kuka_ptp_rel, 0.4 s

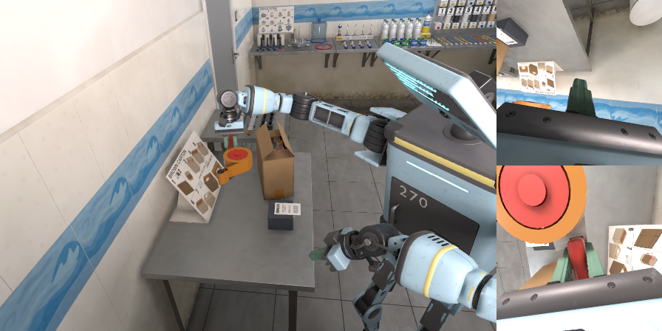R joints 118 82 -93 66 101 -100 106, 394 -646 380, 14 22 -97, 87 -50 1, 22. L joints 109 22 -101 109 72 -38 31, 448 -88 333, 29 -65 -70, 92 39 2, 0. Torso joints 505. Base. Camera 875 342 1044, -40 -72 -56, -85 53 -7

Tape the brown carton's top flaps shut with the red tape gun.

R: PTP_REL {A1 -0.02, A2 -0.08, A3 0.04, A4 -0.30, A5 0.20, A6 -0.23, A7 -0.10}
R: GRIP(0.0)
L: PTP_REL {A1 0.01, A2 0.02, A3 0.01, A4 0.11, A5 -0.10, A6 -0.04, A7 0.12}
L: GRIP(0.4)
SET_base({forward -8.0, left -20.2, turn_left -2.91})
